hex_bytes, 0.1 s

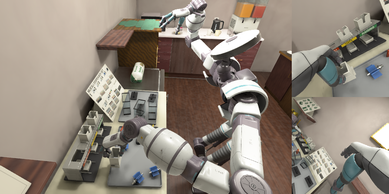R 171 301 1223, -48 88 5, -82 -42 -40, 119, tips 21 -14 152, 30 130 154, 6 130 155. L -157 748 518, -1 100 0, 100 1 -1, 39, tips 21 -28 153, 34 -86 154, 9 -87 154. Base. Camera 867, 0 59 81, 100 -1 0

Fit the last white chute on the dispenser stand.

8008008008008008000008008008008008008008008008007E574F7128227DE80FCD780D7CE7E78018198008008197F6800800800
